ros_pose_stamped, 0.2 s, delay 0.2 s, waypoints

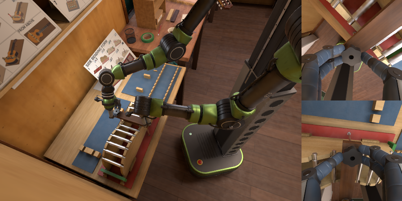R 672 -57 1021, -3 -6 -100, -33 -94 7, 27, tips 0 -23 144, 12 21 146, -12 21 146. L 521 34 1020, -1 7 -100, 19 -98 -7, 27, tips 0 23 144, 12 -21 145, -12 -20 145. Base. Camera 483 480 1846, -1 -56 -83, -98 17 -10
right_pose: {position: {x: 0.6725, y: -0.0566, z: 1.0206}, orientation: {x: 0.985, y: -0.169, z: -0.008, w: 0.032}}
right_gripper: {position: 0.0272}
right_thumb: {thumb_x: 0.0000, thumb_y: -0.0233, thumb_z: 0.1443}
right_index: {index_x: 0.0115, index_y: 0.0205, index_z: 0.1458}
right_middle: {middle_x: -0.0115, middle_y: 0.0215, middle_z: 0.1461}
left_pose: {position: {x: 0.5208, y: 0.0341, z: 1.0202}, orientation: {x: -0.995, y: -0.094, z: 0.000, w: 0.033}}
left_gripper: {position: 0.0267}
left_thumb: {thumb_x: 0.0000, thumb_y: 0.0233, thumb_z: 0.1439}
left_index: {index_x: 0.0115, index_y: -0.0209, index_z: 0.1455}
left_middle: {middle_x: -0.0115, middle_y: -0.0201, middle_z: 0.1454}
base: {forward: 0.0000, left: 0.0000, turn_left: 0.000}

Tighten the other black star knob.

right_pose: {position: {x: 0.6720, y: -0.0559, z: 1.0220}, orientation: {x: 0.839, y: -0.544, z: -0.014, w: 0.022}}
right_gripper: {position: 0.0122}
right_thumb: {thumb_x: 0.0000, thumb_y: -0.0208, thumb_z: 0.1434}
right_index: {index_x: 0.0115, index_y: 0.0183, index_z: 0.1448}
right_middle: {middle_x: -0.0115, middle_y: 0.0192, middle_z: 0.1452}
left_pose: {position: {x: 0.5191, y: 0.0329, z: 1.0213}, orientation: {x: -0.951, y: 0.309, z: -0.007, w: 0.025}}
left_gripper: {position: 0.0123}
left_thumb: {thumb_x: 0.0000, thumb_y: 0.0201, thumb_z: 0.1429}
left_index: {index_x: 0.0115, index_y: -0.0185, index_z: 0.1445}
left_middle: {middle_x: -0.0115, middle_y: -0.0182, middle_z: 0.1444}
base: {forward: -0.0001, left: 0.0000, turn_left: 0.000}
